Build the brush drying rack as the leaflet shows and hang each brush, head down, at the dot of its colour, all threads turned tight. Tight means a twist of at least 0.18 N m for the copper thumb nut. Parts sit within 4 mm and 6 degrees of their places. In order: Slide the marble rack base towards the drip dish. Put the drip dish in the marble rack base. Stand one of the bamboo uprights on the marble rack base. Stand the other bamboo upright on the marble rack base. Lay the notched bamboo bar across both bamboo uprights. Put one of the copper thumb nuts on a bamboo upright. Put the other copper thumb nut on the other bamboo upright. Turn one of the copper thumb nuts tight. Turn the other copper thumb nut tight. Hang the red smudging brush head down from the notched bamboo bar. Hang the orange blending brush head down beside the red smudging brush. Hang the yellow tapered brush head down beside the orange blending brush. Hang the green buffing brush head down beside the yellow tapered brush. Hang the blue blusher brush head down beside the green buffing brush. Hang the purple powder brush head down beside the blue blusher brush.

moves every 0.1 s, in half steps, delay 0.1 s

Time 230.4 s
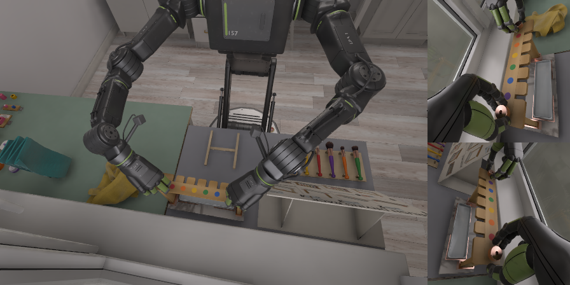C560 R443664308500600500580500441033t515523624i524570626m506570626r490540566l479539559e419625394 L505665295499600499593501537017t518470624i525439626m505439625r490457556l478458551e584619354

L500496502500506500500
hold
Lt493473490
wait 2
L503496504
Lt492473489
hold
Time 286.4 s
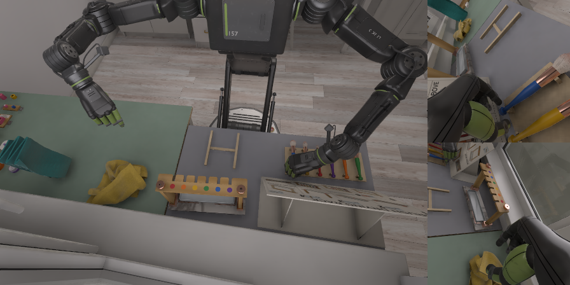C560 R409645357500600499564499423022t515521624i515572625m507544574r490540566l479539560e389616446 L561712329497598482599501486013t515473624i515433626m507456574r490460566l478461560e632633381

Lt500496500i501505500
Li501505500
Lt500497500i501505500
Lt500496500i500505500
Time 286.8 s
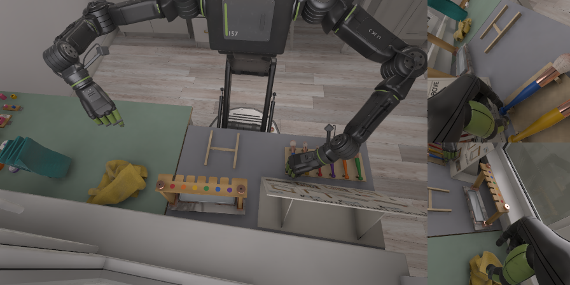C560 R409645357500600499564499423022t515521624i515572625m507544574r490540566l479539560e389616446 L561712329497598482599501486006t515469624i516438626m507456574r490460566l478461560e632633381

Li500505500
L502498502t500499499i500502499m500500499r500500499
L502498502t500499499m500500498r500500498l501500499
L503494504i500502498l501500498
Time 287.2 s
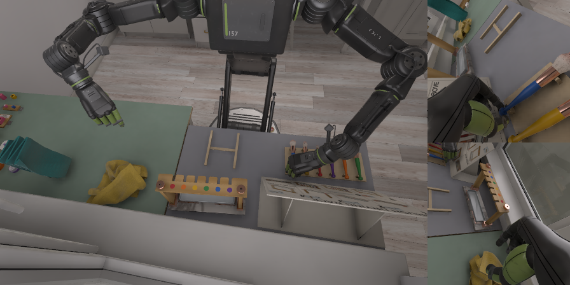C560 R409645357500600499564499423022t515521624i515572625m507544574r490540566l479539560e389616446 L561712329497598482599501486004t515468625i516441626m507456574r490460566l478461560e632633381

L501484504m500500498r500500498
L501470508
L504456512
L505444519e520468511
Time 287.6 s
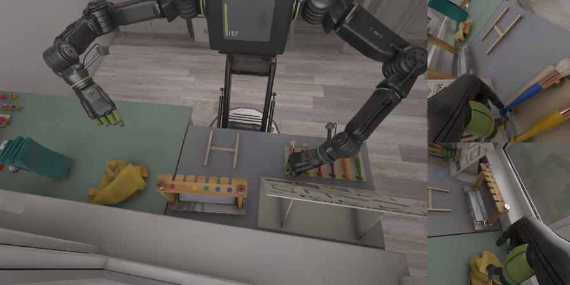C560 R409645357500600499564499423022t515521624i515572625m507544574r490540566l479539560e389616446 L561707330497598482599501486005t515468624i516441625m507456572r490460564l479461558e634630383

L504436528
L506432540
L510430553
L511430561500498500500
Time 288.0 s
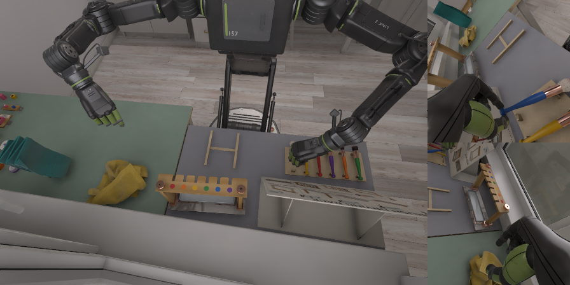C560 R409645357500600499564499423022t515521624i515572625m507544574r490540566l479539560e389616446 L562694337497598482599501486005t515468624i516441625m507456572r490460564l479461558e641623389

L510430563498496498500
L502428552496488499500
L493426533494480499500
L474436512492478499500i500501500
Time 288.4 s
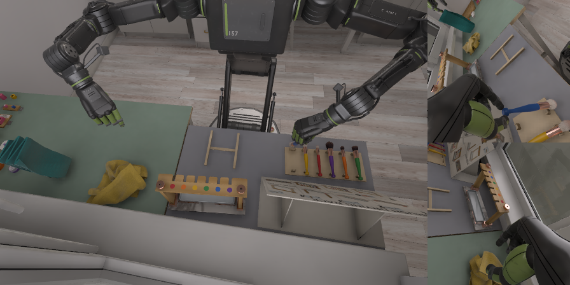C560 R409645357500600499564499423022t515521624i515572625m507544574r490540566l479539560e389616446 L563680348499598480600500491003t515467624i516442625m507456572r490460564l479461558e646617397

L448456494491476497500
L443474486491480497500t500497501i500502501m500500503r500500502l500500502
L466488491
Lt500496501i500503501r500500502
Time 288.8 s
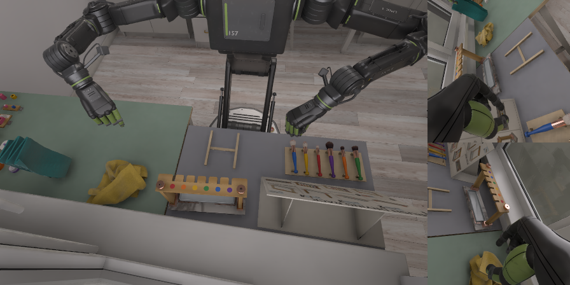C560 R409645357500600499564499423022t515521624i515572625m507544574r490540566l479539560e390616445 L554670347504596473600498507001t515466624i516443625m507456572r490460564l479461558e644617392

Lt500495500i501505500
L503498504t500498500i501503500
L504508497500502500500t500512500i499486500
L506522489502504500500i498485500
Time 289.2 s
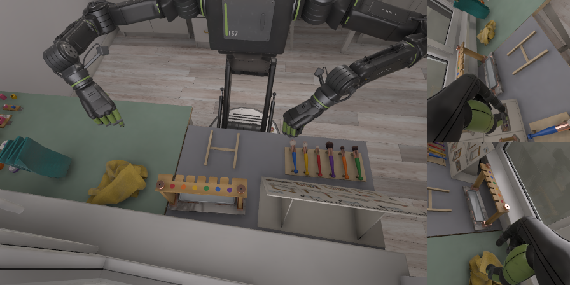C560 R409645357500600499564499423022t515521624i515572625m507544574r490540566l479539560e389616446 L553669347504596473600498508000t515461625i517447626m507456575r490460566l479461560e644617391

L513546478506510501500
L517568467509514503500i499495499
L522582460509516503500
L524586458509516503500
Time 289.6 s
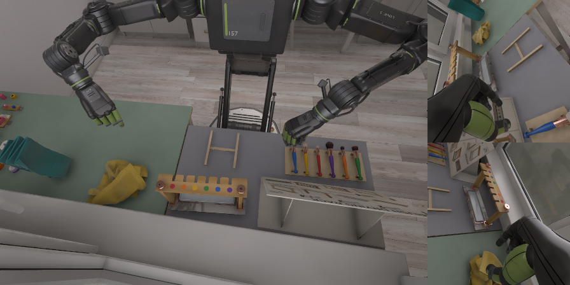C560 R409645357500600499564499423022t515521624i515572625m507544574r490540566l479539560e390616445 L555679342502597477600498501015t515474625i515433626m507456575r490460566l479461560e642620390

L526584456507512503500
L526578456502508502500
L521560462
L514540474500502500500
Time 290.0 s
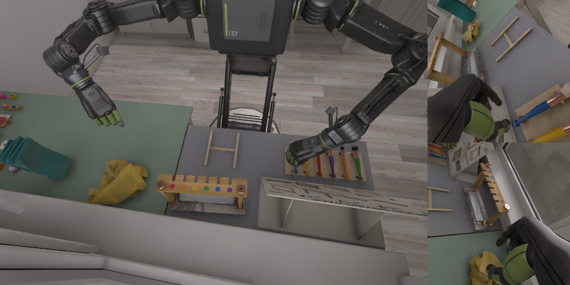C560 R409645357500600499564499423022t515521624i515572625m507544574r490540566l479539560e389616445 L560698333498598482600500492015t515474625i515432625m507456575r490460566l479461560e637627385

L508520487
hold
L500498502
hold
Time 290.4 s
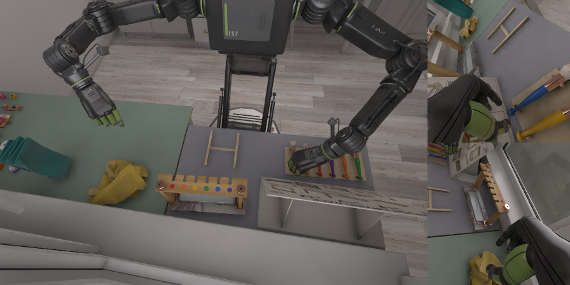C560 R409645357500600499564499423022t515521624i515572625m507544574r490540566l479539560e389616446 L562704329498598482600500492015t515474625i515432625m507456575r490460566l479461560e635630384

hold
L500504502
L501512504
L501520504
L500526502498502500500e493506495
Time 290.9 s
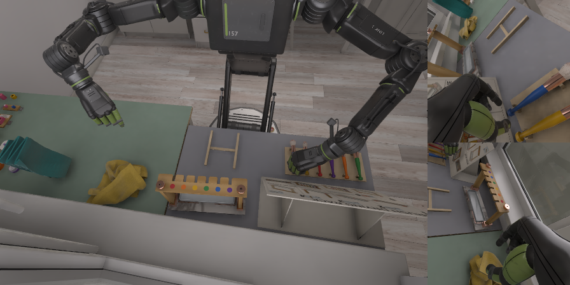C560 R409645357500600499564499423022t515521624i515572625m507544574r490540566l479539560e389616446 L562706329498598482600500492015t515474625i515432625m507456575r490460566l479461560e635631383

L500524502
L500516502
L500508502
hold
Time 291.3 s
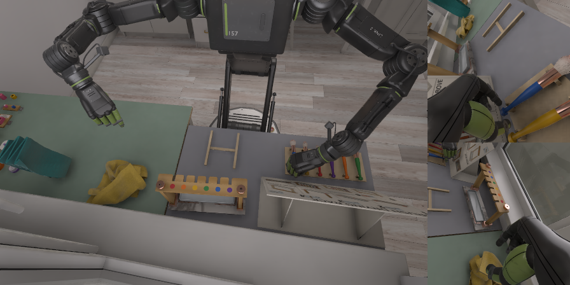C560 R409645357500600499564499423022t515521624i515572625m507544574r490540566l479539560e389616446 L562711329498598481600500491015t515474625i515432625m507456575r490460566l479461560e634633383

hold
L502498502t500495499i500502500
Lt499492499i500504500
Li500504500
Lt500496500i501505500
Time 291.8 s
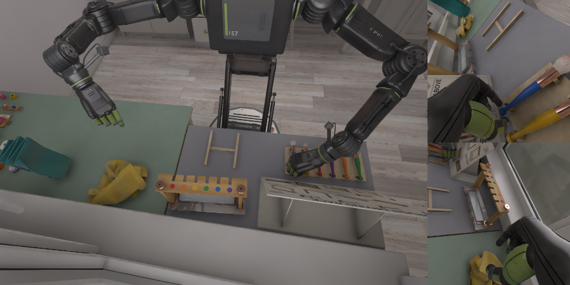C560 R409645357500600499564499423022t515521624i515572625m507544574r490540566l479539560e389616446 L562711329498598481600500491007t515468624i515435625m507456575r490460566l479461560e634633383

Lt500497500i500505500
Li500505500
Lt500497500i500505500
Lt501498499i501503499m500501499
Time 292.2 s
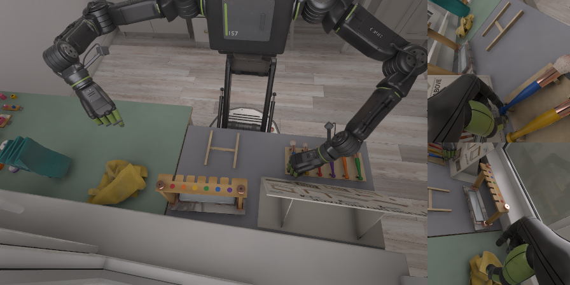C560 R409645357500600499564499423022t515521624i515572625m507544574r490540566l479539560e389616446 L562711329498598481600500491004t515466624i515439626m507456575r490460566l479461560e634633383

Lm500501497r500500498l500500498
hold
Li500502499m500500497r500500497l500500498
Lt500498500r500499498l500500498
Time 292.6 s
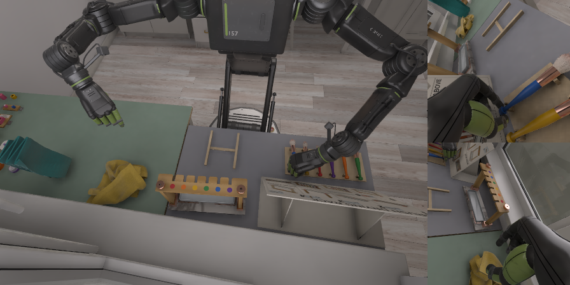C560 R409645357500600499564499423022t515521624i515572625m507544574r490540566l479539560e389616446 L562711329498598481600500491003t515466624i516440625m507457572r490460564l478461558e634633383

hold
hold
L501492504
L501484506
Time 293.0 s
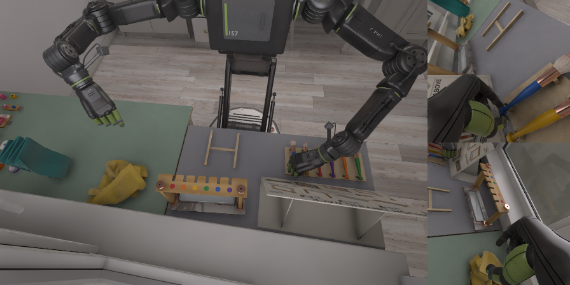C560 R409645357500600499564499423022t515521624i515572625m507544574r490540566l479539560e389616446 L562710329498598481600500491004t515467624i516440625m507456571r490459562l478461556e634632383

L501468508
L502452514
L503440522
L505434532
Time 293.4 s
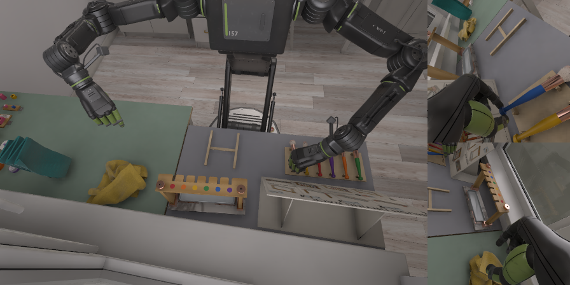C560 R409645357500600499564499423022t515521624i515572625m507544574r490540566l479539560e389616446 L562703331498598481600500491004t515467624i516440625m507456571r490459562l478461556e636630384

L507432543
L507432558
L505430562500496500500
L507430560498492500500
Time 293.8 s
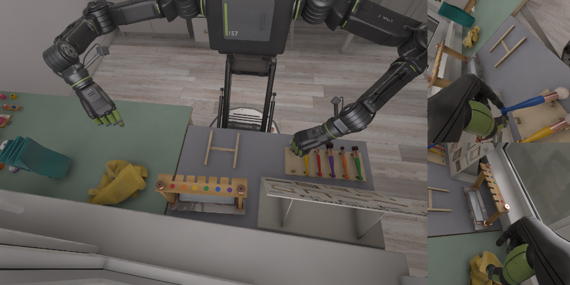C560 R409645357500600499564499423022t515521624i515572625m507544574r490540566l479539560e389616446 L563688342498598481600500491003t515466624i516440625m507456571r490459562l478461556e643623391

L499428545494486499500m500500499
L486428526491480497500i500501500
L462442506491478497500t499500500i500498501m499500502r500500502l501500502
L461468496494484499500t500497500i500502501m499500504r500501504l501500503
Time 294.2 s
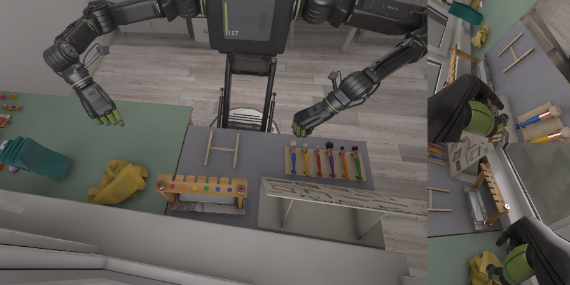C560 R409645357500600499564499423022t515521624i515572625m507544574r490540566l479539560e390616445 L562673350502597476600499503001t515465624i516442625m507456570r490459562l478461556e648616399

L477490495
L496498499t500496500i500505500m500500502
Lt500497500i501505500
Lt500497501i501505500
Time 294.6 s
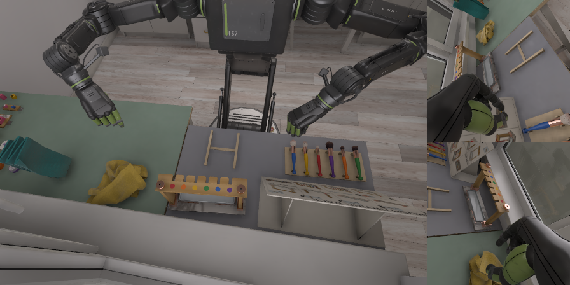C560 R409645356500600500564499423022t515521624i515572625m507544574r490540566l479539560e390616445 L557671348504597474600498508000t515461624i516444626m506457574r490460566l479461559e646617396

L504502499t500513501i499489500
L513512490504504499500t500514500i498484500
L525526480508508501500i499487499
L542542467510512500500
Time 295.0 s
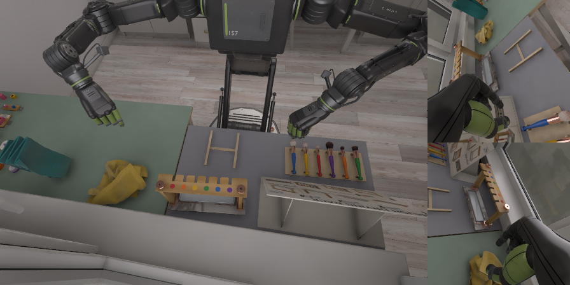C560 R409645357500600499564499423022t515521624i515572625m507544574r490540566l479539560e389616445 L560674346503597477600498505012t515473625i515433626m506457574r490460566l479461559e646618396

L554552457512514500500
L559558451514516502500
L561562450516516502500
L559562451514516500500
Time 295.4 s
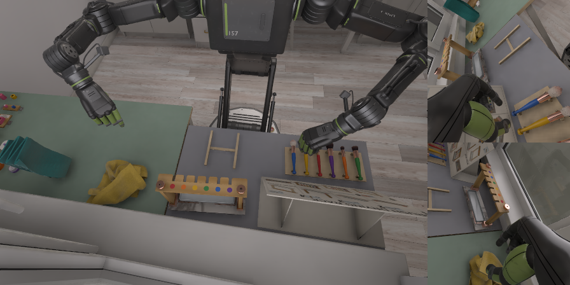C560 R409645357500600499564499423022t515521624i515572625m507544574r490540566l479539560e390616445 L570685337500599486600499495015t515474624i516433625m506457574r490460566l479461559e645620394

L556564453510514500500
L550564458506508501500
L542556467504504499500
L529540477
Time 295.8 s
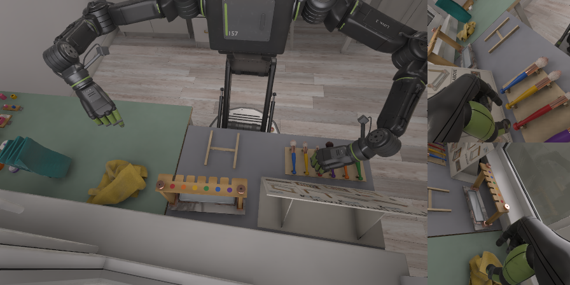C560 R409645357500600499564499423022t515521624i515572625m507544574r490540566l479539560e389616446 L583701327498600494599501487015t515474624i516433625m506457574r490460566l479461559e638628387

L516524487
hold
hold
hold
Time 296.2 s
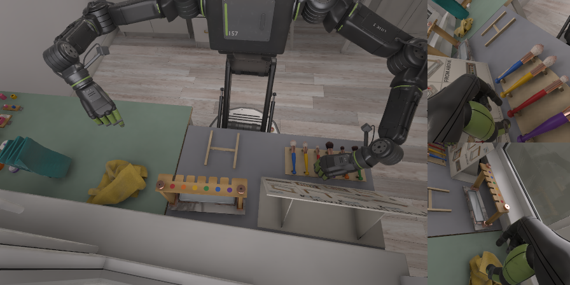C560 R409645357500600499564499423022t515521624i515572625m507544574r490540566l479539560e389616446 L585704326499600494599501487015t515474624i516433625m506457574r490460566l479461559e637630386

hold
L500504502
L500510502
L500516502
L500522502
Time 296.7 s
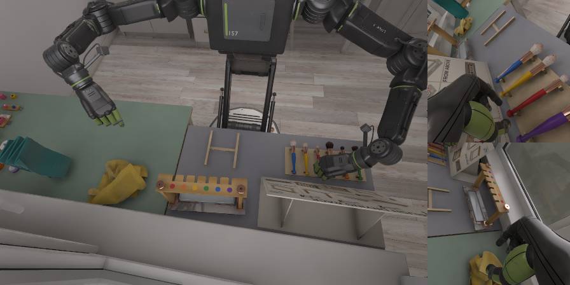C560 R409645357500600499564499423022t515521624i515572625m507544574r490540566l479539560e389616446 L585705326499600494599500487015t515474624i516433625m506457574r490460566l479461559e637631385

L498524502
L498520502498500498500e493506491
L500514500e495500495
L500506502
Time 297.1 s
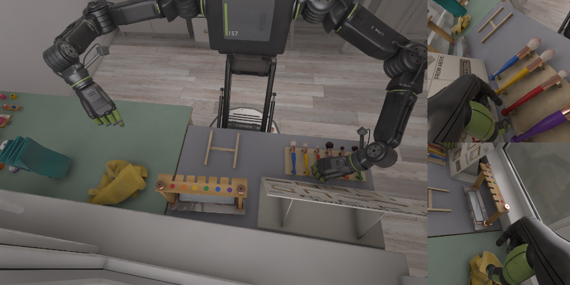C560 R409645357500600499564499423022t515521624i515572625m507544574r490540566l479539560e389616446 L584710326499600494599500487015t515474624i516433625m506457574r490460566l479461559e635632385

L500502502
hold
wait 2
Lt500495500i500504500
hold
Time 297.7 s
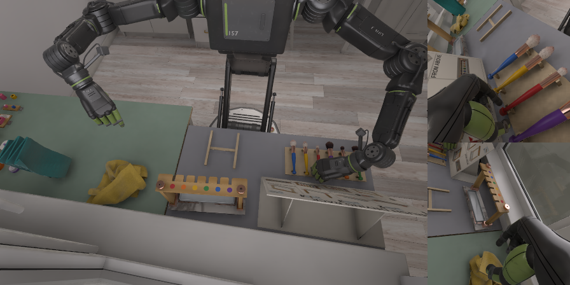C560 R409645357500600499564499423022t515521624i515572625m507544574r490540566l479539560e389616446 L584712325500600493599499487015t515474624i516433625m506457574r490460566l479461559e635633384

Lt500495500
Lt500496500i500504500
Lt500496500i500504500
Lt500496500i500504500
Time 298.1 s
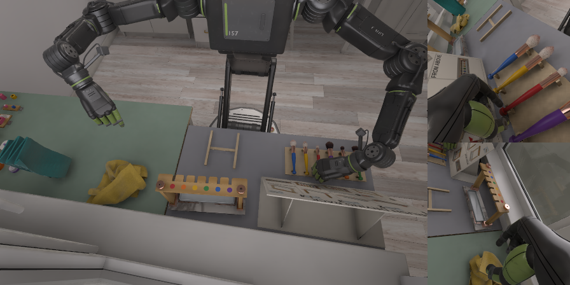C560 R409645357500600499564499423022t515521624i515572625m507544574r490540566l479539560e389616446 L584712325500600493599499487006t516468624i516438625m506457574r490460566l479461559e635633384

Lt499496500i500505500
Lt500499500i500502500
Lt500495498i500505498m500500499r500499498l500500499
Lt501492497i501508497m500500497r500500497l500500497
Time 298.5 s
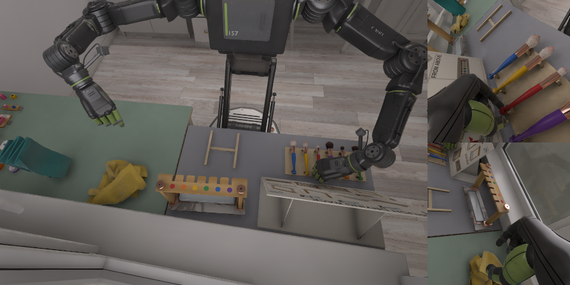C560 R409645357500600499564499423022t515521624i515572625m507544574r490540566l479539560e389616446 L584711325500600493599499487003t515467625i516440626m506457574r490460566l479461559e635632384

hold
Lt500491498i501508498m500500497r500500497
Lm500500497r500500497l501499498
Lm500500497r500500497l501499498
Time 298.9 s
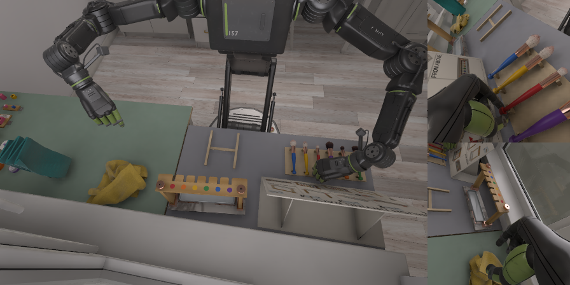C560 R409645357500600499564499423022t515521624i515572625m507544574r490540566l479539560e389616446 L584712325500600493599499487002t515466624i516440625m506456571r490460563l479461556e635632384

Lm500500497r500500497l501499498
Lt501492497m500500497r500500497l500500498
Le499518506
Lm500500497r500499497l500500498e498530512
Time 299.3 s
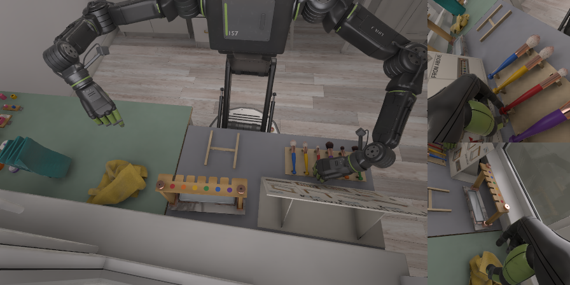C560 R409645357500600499564499423022t515521624i515572625m507544574r490540566l479539560e389616446 L584711325500600493599499487002t515465624i516440626m506456567r491460559l479460553e635634385

Le496532513
Lt501492498m500500497l500499498e496528511
Le494532511
Li501509497m500499498r499499499l500499499e492534511
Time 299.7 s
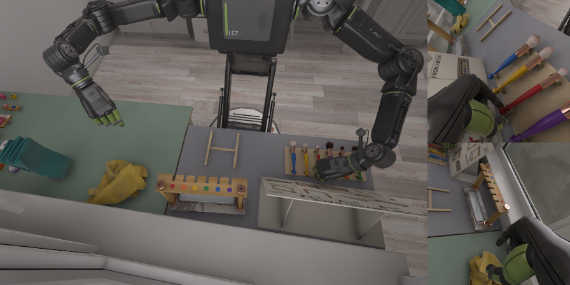C560 R409645357500600499564499423022t515521624i515572625m507544574r490540566l479539560e389616446 L585712325500600493599500487002t515465624i516440626m506456564r491459557l479459551e634641388

Le490534512
L500498500e487534510
Lr500498500e485536510
Le483538511
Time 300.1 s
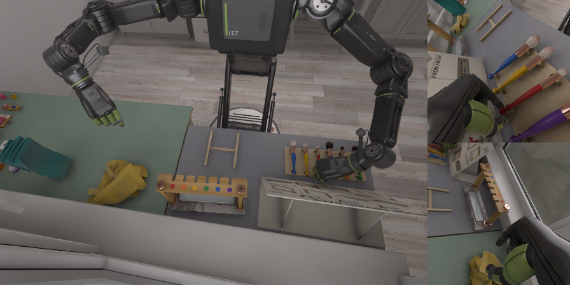C560 R409645357500600499564499423022t515521624i515572625m507544574r490540566l479539560e389616446 L584712325499600493599500487003t515466624i516441625m506455563r490458556l478459551e632648391

Le481538511
Le479536511
L501494504496502501500e488526514
L501488504490502502500e503514520
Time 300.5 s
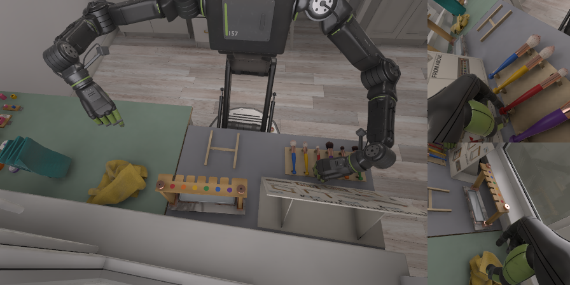C560 R409645357500600499564499423022t515521624i515572625m507544574r490540566l479539560e389616446 L584711326499600493599500487003t515466624i516441625m506455563r490457556l478459551e629655393

L501480506480500503500e521502533
L502474510472498504500
L502468514466500505500
L503468518462500506500
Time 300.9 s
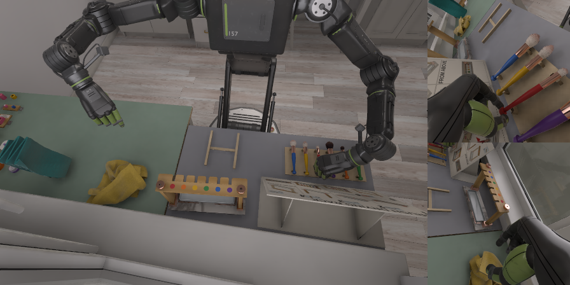C560 R409645357500600499564499423022t515521624i515572625m507544574r490540566l479539560e389616446 L585707326497597477599500487003t515466624i516441625m506455563r490457556l478459551e635654403

L503468520463500508500
L503468520465500507500
L503470520464500505500
L503472522462500506500
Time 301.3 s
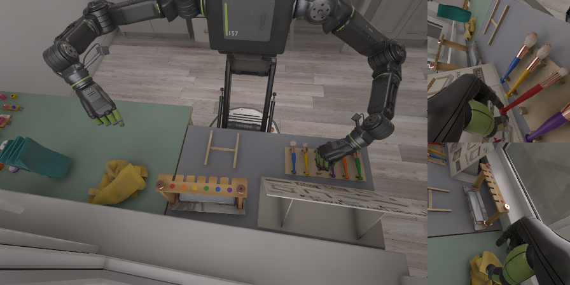C560 R409645357500600499564499423022t515521624i515572625m507544574r490540566l479539560e390616445 L585700329494587451599500487003t515466624i516441625m506455563r490457556l478459551e643649416

L502474526463500508500
L502476528463500508500e504510576
L505478530464500505500e492524580
L505478532464500505500
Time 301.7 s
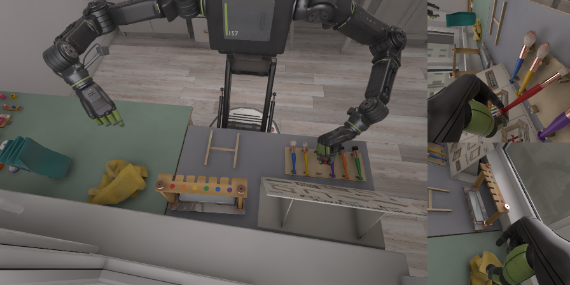C560 R409645357500600499564499423022t515521624i515572625m507544574r490540566l479539560e390616445 L585694333491572431599501487003t515466624i516441625m506455563r490457556l478459551e645649428

L505478534462500506500
L505478534462500506500
L504472528462500506500
L503466518462500506500
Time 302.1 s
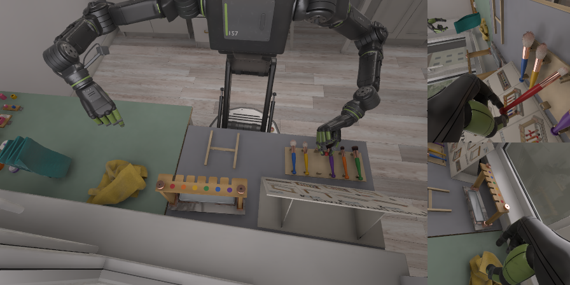C560 R409645357500600499564499423022t515521624i515572625m507544574r490540566l479539560e390616445 L586689339489550414599501487003t515466624i516441625m506455563r490457556l478459551e638657447

L499460508464500505500
L494458501464500503500
L477462495470502505500
L455470495478504503500
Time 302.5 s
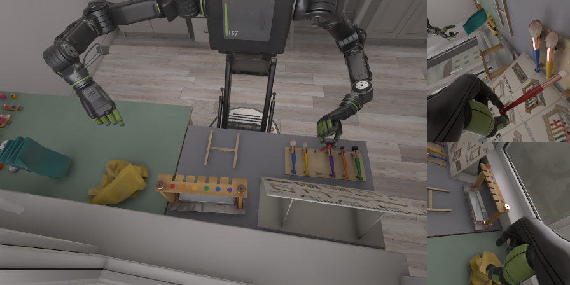C560 R409645357500600499564499423022t515521624i515572625m507544574r490540566l479539560e390616445 L586680342488524404599500487003t515466624i516441625m506455563r490457556l478459551e626666457

L430478494486506502500e493512483
L412486493492508501500e509502468
L404492494496508503500e510506458
L400492495496508503500
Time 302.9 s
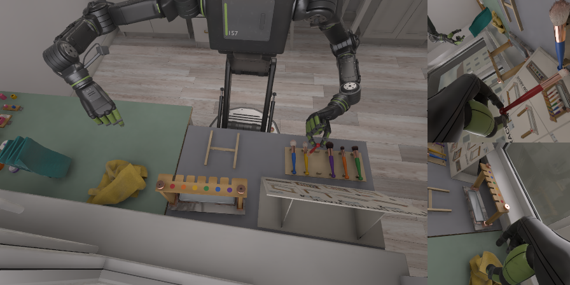C560 R409645357500600499564499423022t515521624i515572625m507544574r490540566l479539560e390616445 L572675340483513402599500483003t515466624i516441625m506455563r490457556l478459551e624669454

L400492495496508503500
L400490495496508501500
L400490495498508500500e448542453
L398490495498508502500e426550463
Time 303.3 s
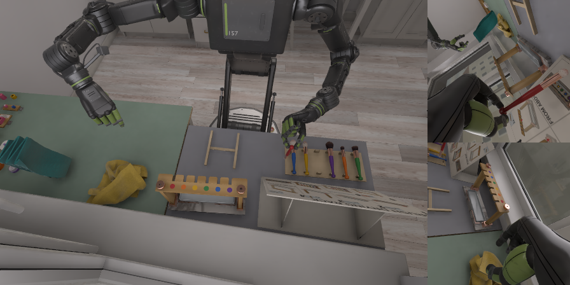C560 R409645357500600499564499423022t515521624i515572625m507544574r490540566l479539560e390616445 L547673338477509403597500477003t515466624i516441625m506455563r490457556l478459551e618677441

L400492495496510503500e416548466
L400492495496510501500
L400492493498508500500
L402490495498508500500
